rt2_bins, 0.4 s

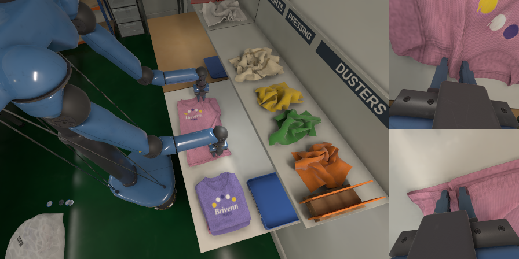R 538 -195 15, -1 0 -100, -100 4 1, 21. L 552 217 14, -1 0 -100, -100 4 1, 26. Base. Camera 348 -592 1002, 9 50 -86, 97 -23 -3

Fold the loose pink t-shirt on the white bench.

0 124 128 128 128 128 128 225 125 128 128 128 127 128 218 128 128 128
